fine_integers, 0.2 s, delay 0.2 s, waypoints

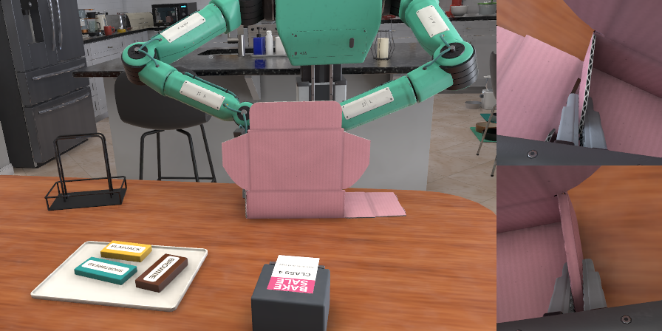R 526 -245 41, 47 -1 -88, -1 -100 1, 9. L 544 -22 19, 53 14 -84, 26 -97 0, 3. Base. Camera 1712 -165 542, -94 -6 -33, -5 100 -5
52592,-24549,4141,30375,-57,7616,871,54379,-2173,1896,-29148,-3867,-8698,304,0,0,0

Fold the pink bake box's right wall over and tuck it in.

52608,-25049,2638,30426,-64,7622,703,54430,-1996,1053,-29024,-3789,-9062,501,-7,2,2
